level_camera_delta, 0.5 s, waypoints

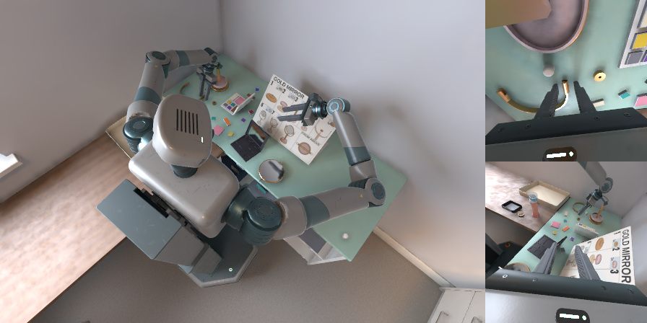R 191 852 678, -70 61 36, 42 -5 91, 45. L -246 1093 1010, -26 93 -27, 72 0 -69, 40. Base. Camera 1110, 0 89 45, 100 0 0

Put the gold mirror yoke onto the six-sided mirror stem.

R500500500 L499499500500500500460 B500500500
